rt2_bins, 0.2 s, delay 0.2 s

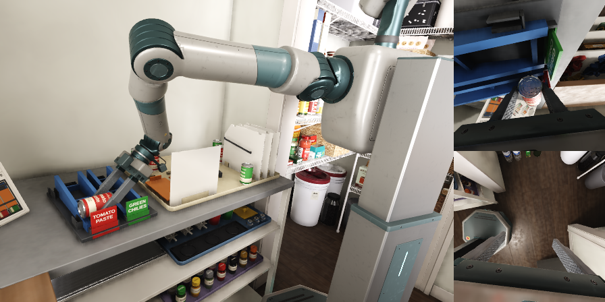R 278 -497 143, 0 0 -100, 0 -100 0, 128. L 217 796 68, -25 66 -71, -92 -40 -5, 61. Base. Camera -527 752 467, 87 -40 -29, -39 -92 10

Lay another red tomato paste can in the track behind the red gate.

0 128 128 128 128 128 128 0 128 128 140 128 128 128 133 128 128 128
